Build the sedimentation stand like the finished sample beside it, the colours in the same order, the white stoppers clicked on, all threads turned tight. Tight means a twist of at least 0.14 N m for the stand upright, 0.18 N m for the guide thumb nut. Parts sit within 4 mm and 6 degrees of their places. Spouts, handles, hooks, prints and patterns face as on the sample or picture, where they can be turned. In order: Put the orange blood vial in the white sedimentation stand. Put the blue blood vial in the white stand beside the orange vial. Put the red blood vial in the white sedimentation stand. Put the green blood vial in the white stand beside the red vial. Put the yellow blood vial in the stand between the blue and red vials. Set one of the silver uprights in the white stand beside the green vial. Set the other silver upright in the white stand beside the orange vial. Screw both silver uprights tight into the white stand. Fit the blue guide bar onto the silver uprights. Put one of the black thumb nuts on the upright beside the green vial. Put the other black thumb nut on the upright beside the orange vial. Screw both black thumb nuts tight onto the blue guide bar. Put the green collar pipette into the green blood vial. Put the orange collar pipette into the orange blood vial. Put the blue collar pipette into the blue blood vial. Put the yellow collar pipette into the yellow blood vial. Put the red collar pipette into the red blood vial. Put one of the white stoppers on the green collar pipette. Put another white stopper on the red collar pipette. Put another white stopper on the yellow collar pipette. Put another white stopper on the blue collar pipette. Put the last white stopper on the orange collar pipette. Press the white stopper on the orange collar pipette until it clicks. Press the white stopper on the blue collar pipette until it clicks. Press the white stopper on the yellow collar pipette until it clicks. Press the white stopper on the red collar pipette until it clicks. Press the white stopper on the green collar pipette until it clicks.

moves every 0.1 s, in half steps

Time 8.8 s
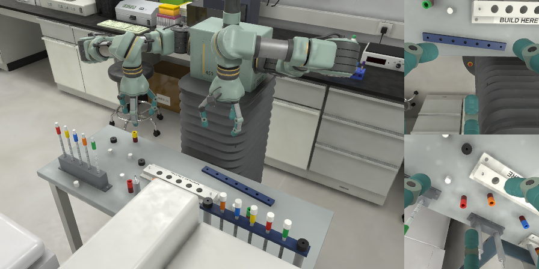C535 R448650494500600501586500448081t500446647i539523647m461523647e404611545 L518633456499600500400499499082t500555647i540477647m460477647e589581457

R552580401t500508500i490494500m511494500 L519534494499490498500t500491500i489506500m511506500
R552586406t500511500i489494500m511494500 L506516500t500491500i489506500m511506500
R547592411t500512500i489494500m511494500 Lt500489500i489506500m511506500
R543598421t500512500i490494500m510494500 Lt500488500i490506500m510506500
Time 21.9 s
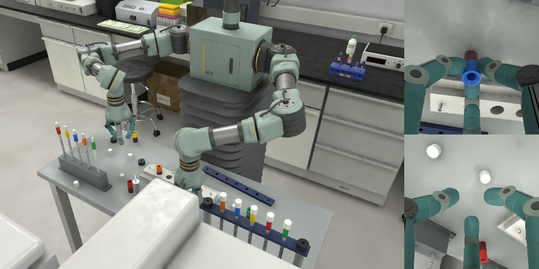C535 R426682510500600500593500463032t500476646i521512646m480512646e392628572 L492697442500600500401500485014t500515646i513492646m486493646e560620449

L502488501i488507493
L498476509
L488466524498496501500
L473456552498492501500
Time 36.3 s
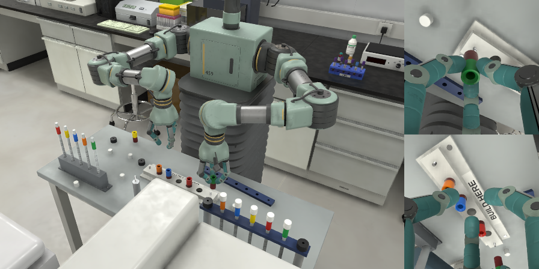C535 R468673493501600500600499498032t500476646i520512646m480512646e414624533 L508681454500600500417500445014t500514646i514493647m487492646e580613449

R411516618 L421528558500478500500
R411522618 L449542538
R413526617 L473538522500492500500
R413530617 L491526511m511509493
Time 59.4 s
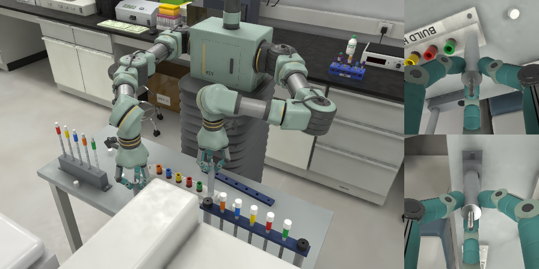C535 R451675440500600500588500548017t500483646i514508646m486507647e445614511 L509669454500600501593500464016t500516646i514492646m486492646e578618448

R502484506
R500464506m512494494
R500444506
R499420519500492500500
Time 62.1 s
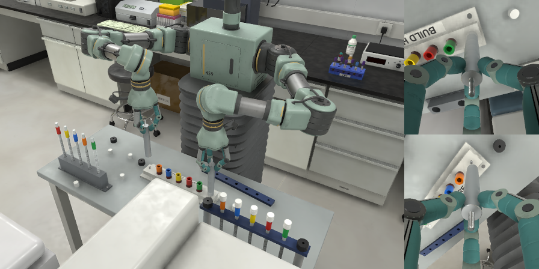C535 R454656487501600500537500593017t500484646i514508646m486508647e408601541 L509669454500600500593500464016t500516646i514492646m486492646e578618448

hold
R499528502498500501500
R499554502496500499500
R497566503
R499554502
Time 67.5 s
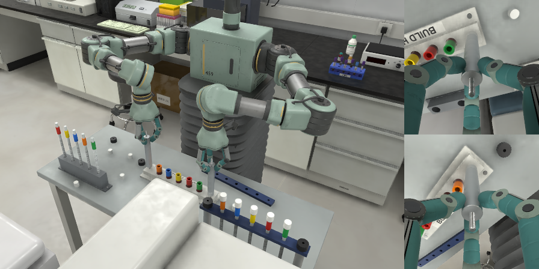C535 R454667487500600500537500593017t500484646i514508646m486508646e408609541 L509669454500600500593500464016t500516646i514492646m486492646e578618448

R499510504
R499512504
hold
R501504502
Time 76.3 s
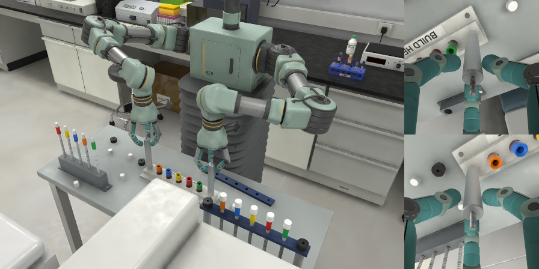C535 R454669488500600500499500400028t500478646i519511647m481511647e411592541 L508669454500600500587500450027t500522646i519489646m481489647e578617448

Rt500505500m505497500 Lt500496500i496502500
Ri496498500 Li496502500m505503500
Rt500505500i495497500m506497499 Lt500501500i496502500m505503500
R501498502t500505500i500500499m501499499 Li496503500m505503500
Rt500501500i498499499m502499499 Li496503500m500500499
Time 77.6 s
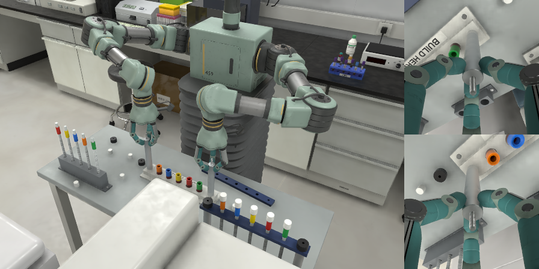C535 R454669488500600501473501404016t500485646i515507646m487507646e411593541 L508669454500600500571500429016t500518646i513492646m487493646e578616448

R501496502498638501500 L501496502500640500500
R501496502498644501500 L501496502500646500500
R501496502500646500500 L501496502500648500500t500486493i482511488m520511487
R501496502500648500500 L501496502498648501500t500484492i479513486m523513485
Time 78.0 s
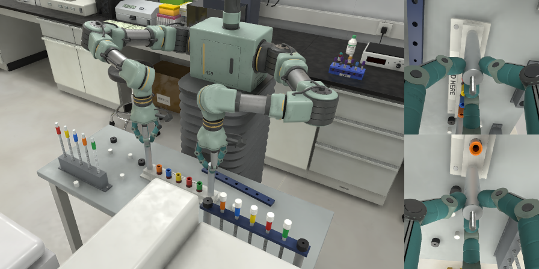C535 R454669488500600500414500449016t500485646i515507646m487507646e410596541 L509669454500600500501500400016t500517646i513492646m487492646e579611449

R501496502500648500500 L501496502498650501500t500482491i477514484m525514483
R499496502500648500500 L499496502500650500500t500481490i476515483m526515482
R499496502500648500500i473487482 L499496502500650500500
R499496502500648500500 L499496502500650500500
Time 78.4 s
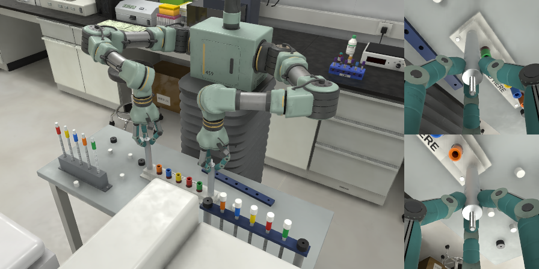C535 R454669487500600501403500526016t500485646i515507646m487507646e409600541 L509669454500600500429500430015t500517646i513492646m488492646e579606449

R499496502500648500500 L499496502500650500500
R499496502498648501500 L499496502498650501500
R499496504498648501500 L499496502500648500500
R499496504500648500500 L499496502500648500500
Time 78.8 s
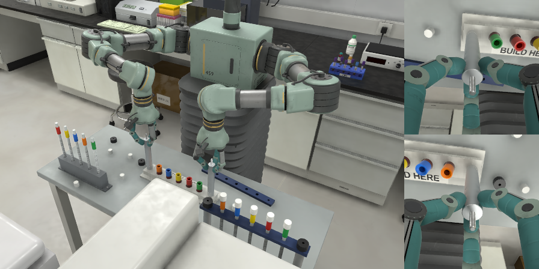C535 R454669487500600500450500587016t500485646i515507646m487507646e408604541 L509669454500600500400500502015t500517646i513492646m487492646e578602450

R499496504500648500500e497536497 L497496503500650500500
R499496504500648500500 L497496503500650500500
R499496504500648500500i472488482 L497496505500650500500
R499496504500648500500 L497496505500650500500
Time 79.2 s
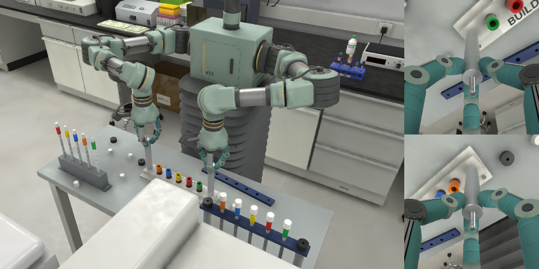C535 R454669487500600500527500596016t500485646i515507646m486507646e408609541 L509670454500600500432500573015t500517646i513492646m487492646e578598450

R499496504500648500500 L497496505500650500500
R499496504500648500500 L497496505500650500500
R500496506500648500500 L497496505500650500500
R500496506500646500500 L498496507500650500500i476515483m527514481
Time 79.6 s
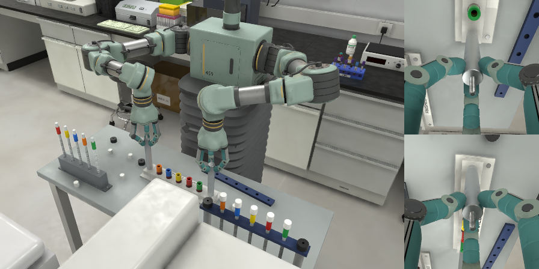C535 R454670487500600500588500548016t500485646i514508646m486507647e408614540 L509670454500600500506500600015t500517646i513492646m487492646e577595451

R500496506500646500500 L500496506500650500500
R501496504500646500500 L500496506500650500500
R501496504500648500500e508546491 L500496506500642500500
R501496504500648500500 L500496506500604500500
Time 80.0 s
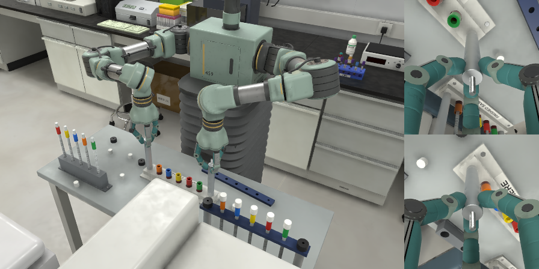C535 R454670487500600500596500472016t500485646i514508646m486507647e408620540 L508670454500600500575500567015t500517646i513492646m487492646e577593452

R501496504500648500500 L500496506500562500500
R501496504500648500500
R501496504500640500500
R501496504500604500500
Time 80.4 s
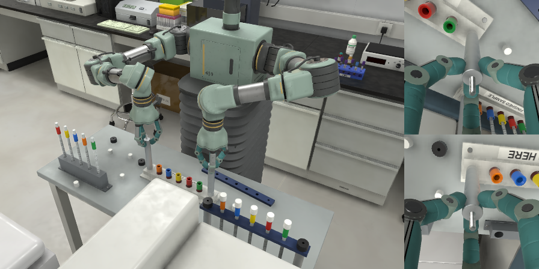C535 R454670487500600500548500413016t500485646i514508646m486507647e409627539 L508670454500600500586500552015t500517646i513492646m487492646e577592452

hold
hold
hold
hold
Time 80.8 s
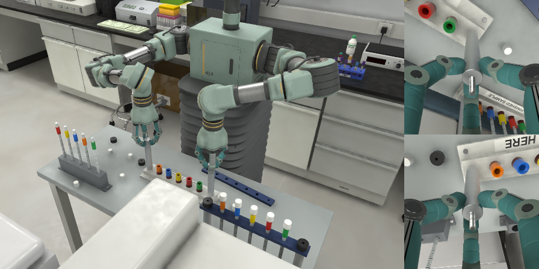C535 R454670487500600500533500405016t500485646i514508646m486507647e409628539 L508670454500600500586500551015t500517646i513492646m487492646e577592452

hold
hold
Rm527487482
hold
R501494504
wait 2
Rt500510495i485494492m515493492 Lt500490495i487508493m515507492
Rt500499500i499500500m501500500 Lt500499500i499500500m501500500
Rt500498500i501501500m499501500 Lt500502500i501499500m499499500
Rt500497500i502501500m498501500 Lt500503500i502499500m498499500
Rt500497499i503502499m498501499 Lt500503499i503499499m498499499
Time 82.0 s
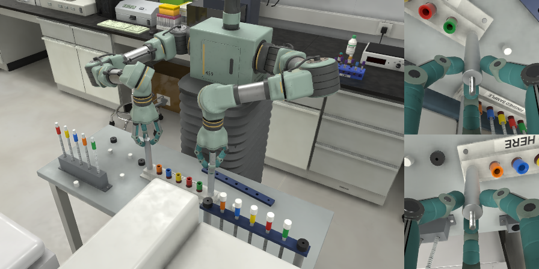C535 R454669488500600500533500405021t500482646i516509647m483509647e409628539 L508669454500600500586500552021t500520646i515490646m484490647e577592452

Rt500497500m498501499 Lt500502500
R501498502t500499500i502501500 L501498502t500499500
Rm498501500
R501498502500478500500t500499500 L501498502500476500500
R501498502500436500500t500498501m499501500 L501498502500432500500
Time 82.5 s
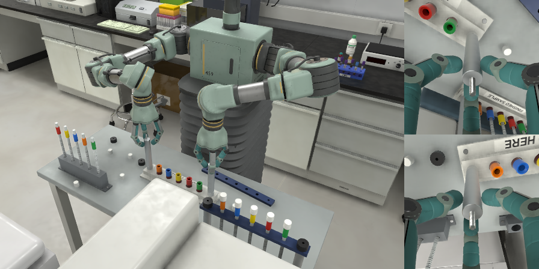C535 R454669488500600500534500406026t500480646i519510646m481510647e410628539 L508669454500600500585500553023t500519646i517490646m483490646e577592452

R501498502498394501500 L501498502500392500500
R501498502498368501500 L501496502500366500500
R501496502498358501500i500501500 L501496502500356500500
R501496502500354500500 L501498502500352500500
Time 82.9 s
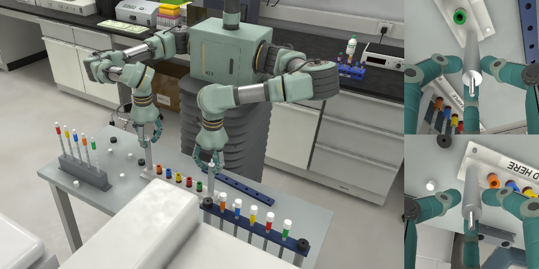C535 R454669488500600500582500443028t500478647i519511647m481511647e408623539 L508669454500600500538500593023t500519646i517490646m483490646e577594451

R501496502500352500500 L502498501500350500500
R501498502500352500500 L502498501500350500500
R501498502500354500500 L501498502500350500500
R501498502500354500500 L501498502498350501500t500501500i501499500m498499500
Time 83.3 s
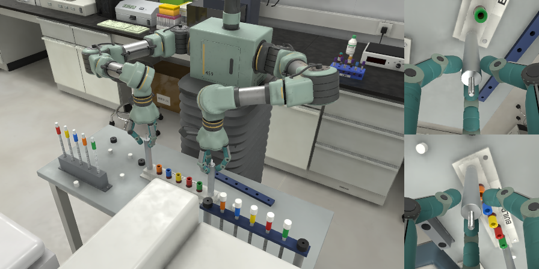C535 R454669487500600500600500509028t500478647i519511647m481511647e408616540 L509669454500600500469500595023t500519646i517490646m483490646e578597451

R501496502500354500500e502468499 L501496502498350501500t500502501i502499501
R501496502500352500500 L501496502498352501500
R501498504500352500500 L501496504500352500500t500502501
R501498502500352500500 L501498502500352500500i501500500
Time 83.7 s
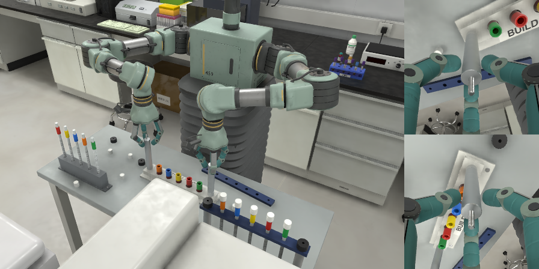C535 R454669487500600500556500583028t500478647i519511647m481511647e408611540 L508669454500600500406500535027t500521647i518489647m481489646e578600450

R501498502500352500500 L501498502500350500500
R501496502500352500500 L501498502498350501500
R501496502500352500500 L501498502498350501500
R501496504500354500500 L501498504500350500500
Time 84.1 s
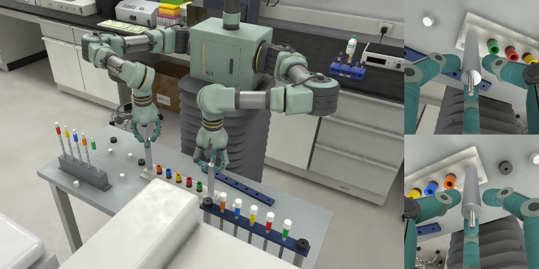C535 R454669487500600500480500598028t500478647i519511647m481511647e408605540 L508669454500600500410500456028t500522647i519489646m481489646e578604449

R501498504500354500500 L501498504500350500500
R501498504499354498500 L501496502500350500500
R501498502499352498500 L501498502500350500500
R501498502500352500500 L501498502500350500500
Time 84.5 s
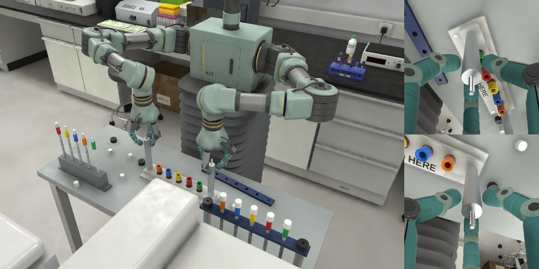C535 R454669488500600500417500555028t500478647i519511647m481511647e409601541 L509669454500600500469500405028t500522647i519489646m481489646e579609449

R501496502500352500500 L499498502498352501500
R501498502500352500500 L499498502498352501500
R501496502500352500500 L499496502498352501500
R499498502500352500500 L501498504500350500500
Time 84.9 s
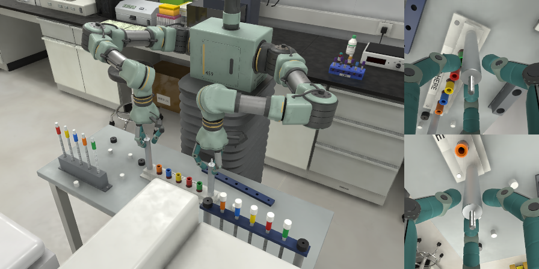C535 R454669487500600500402500479028t500478647i519511647m481511647e410597541 L508669454500600500547500411028t500522647i519489646m481489646e578614449

R499498502500352500500 L501496504500374500500
R501498502500352500500 L501498504500416500500
R501498504500352500500
R501496504500354500500
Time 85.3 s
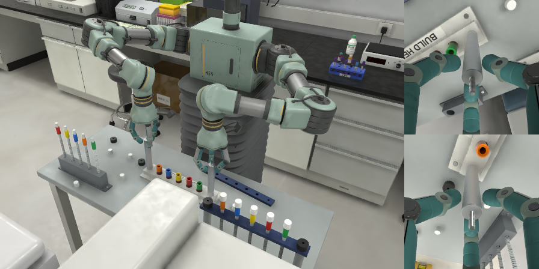C535 R454669487500600500447500415028t500478647i519511647m481511647e411594541 L508669454500600500586500449028t500522647i519489646m481489646e578617448

R501496504500376500500
R501498502500418500500
R501498502
hold
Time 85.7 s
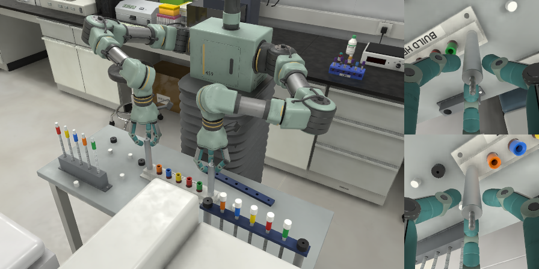C535 R454669487500600500497500400028t500478647i519511647m481511647e412592541 L508669454500600500587500450028t500522647i519489646m481489646e578617448

hold
hold
hold
Rt500505500i496497500m504498500 Lt500495500i496503500m504503500
hold
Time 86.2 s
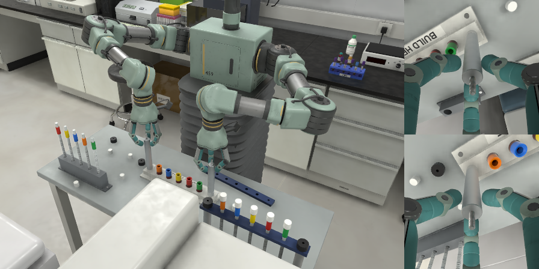C535 R454669487500600500499500400024t500481647i517510647m482510647e412592541 L508669454500600500587500450024t500520647i518490647m483490647e578617448

Rt500505500i496497500m505498500 Lt500495500
Rt500505500i496497500m505498500 Lt500500499i496502500m504503500
Rt500501500i499500500m501500500 Lt500500499i496502500m504503500
Rt500508496i490494494m511494494 Lt500495498i496502498m504503498
Rt500516491i480489487m520488487 Lt500486495i486508492m514508492
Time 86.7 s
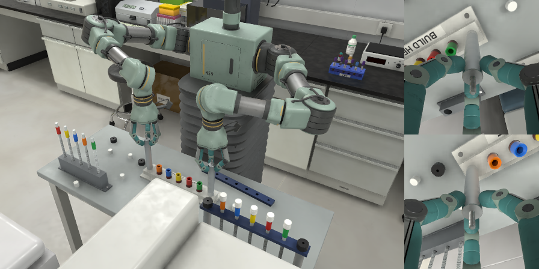C535 R454669487500600500499500400018t500484647i514508646m485509647e412592541 L508669454500600500587500450018t500518647i514492647m485492647e578617448

Rt500521487i474485481m526484481 Lt500479490i478513485m523513484
R501496502500524500500t500515492i481489488m519489488 L501498502500524500500t500477488i475514482m525514482
R501496502500566500500t500513493i482490489m518490489 L501496502500566500500
R501496502500606500500e493522498 L501496502500608500500t500479488m524515482
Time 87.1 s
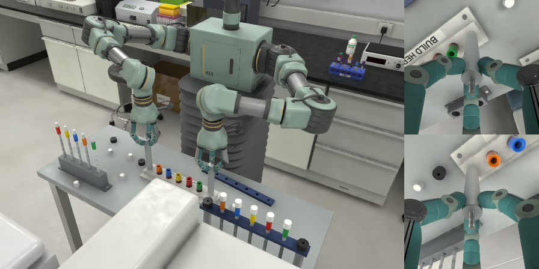C535 R454669487500600500482500402016t500485646i514508646m486508646e412592541 L509670454500600500577499436015t500516646i513492646m487492646e578617448

R501496502500632500500 L499496502500634500500i476515483
R501496502498642501500 L499496502500644500500
R501496502498646501500 L499496502500648500500
R501496504498648501500t500516492i480489488m520488487 L501496502500650500500
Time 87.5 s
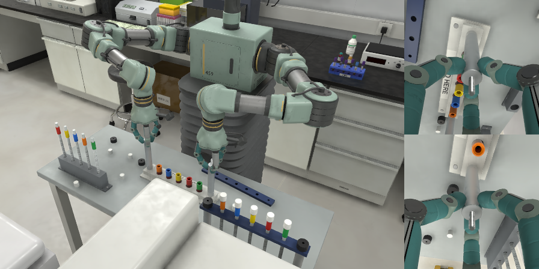C535 R454669487500600500420500441016t500485646i514508646m486508646e411596540 L509670454500600500511500401015t500516646i513492646m487492646e578612449

R499496504500648500500t500518490i477488485m523486485 L501496502500650500500
R499496502499648498500t500520489i475486483m525485483 L501496502500650500500
R499496502500648500500 L499496502500648500500
R501496504500648500500t500514493i481491489m518489489 L499496502500648500500
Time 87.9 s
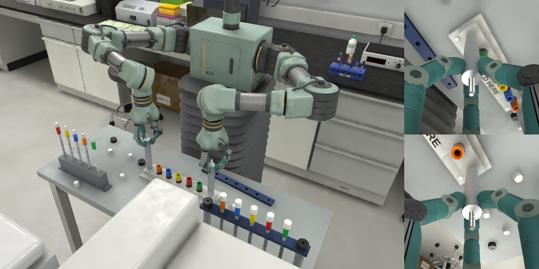C535 R454669487500600500401500516016t500485646i514507646m486508646e409599541 L509670454500600500436500423015t500516646i513492646m487492646e579607449

R501496504500648500500t500515492 L499496502500650500500
R501496504500648500500t500517491i478489486m521487486 L499496504500650500500
R499496504500648500500t500519490i475488484m523486484 L499496502500650500500
R499496504500648500500t500520489i474487483m524485483 L499496504500650500500
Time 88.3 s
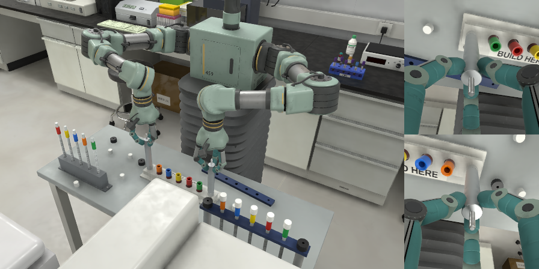C535 R454669487500600500442500581016t500485646i514507646m486508646e409603541 L508670454500600500400500492015t500515646i513491646m487491646e578603450

R499496504500648500500 L501496502500650500500
R501496504500648500500i474488483 L501496504500650500500
R501496504500648500500e497540497 L501496502500650500500
R501496504500648500500 L501496504500648500500t500480490i477516483
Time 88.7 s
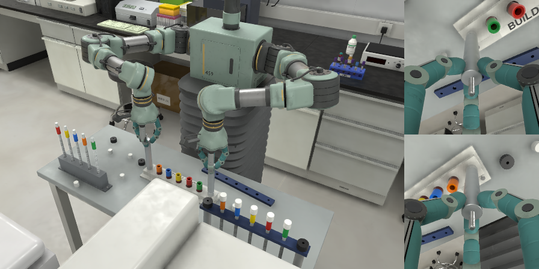C535 R454669487500600500517500598016t500485646i514507646m486508646e408607541 L508670454500600500425500567015t500516646i513492646m486492646e578599450

R501496504500648500500 L499496502500648500500
R501496504500648500500 L499496502500648500500
R501496504500648500500 L499496502500650500500
R501496504500646500500 L501496502500650500500
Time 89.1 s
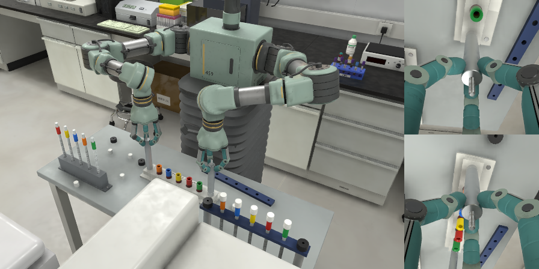C535 R454669487500600500583500557016t500485646i514507646m486508646e407613540 L508670454500600500495500600015t500516646i513492646m486492646e577596451

R501496504500646500500 L501496502500650500500
R501496504500648500500 L501496504500650500500
R501496504500648500500 L501496504500650500500
R501496504500648500500 L501496504498626501500
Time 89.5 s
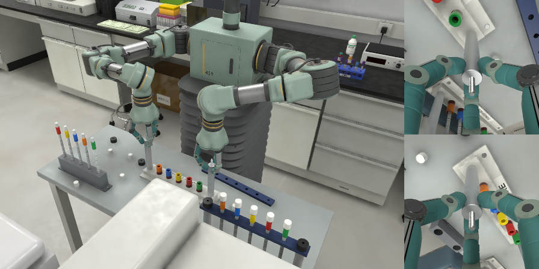C535 R454670487500600500598500481016t500485646i514508646m486508646e408619540 L508670454500600500569500573015t500516646i513492646m486492646e577593452

R503496503500648500500 L501496502498584501500
R501496504500648500500
R501496502500648500500
R501496502500624500500 L499496502500504500500
